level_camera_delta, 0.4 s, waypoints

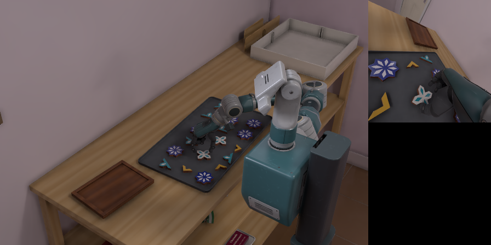R 72 1210 1533, -3 100 0, -100 -3 -6, 31, tips 16 14 125, 16 77 125, 6 44 73, -10 40 65, -21 39 59. Base. Camera 2091, 0 58 82, 100 0 0

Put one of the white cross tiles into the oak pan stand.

R500500500500499500513t499491500i499510500m500500501r500500502l500500501 B500500500
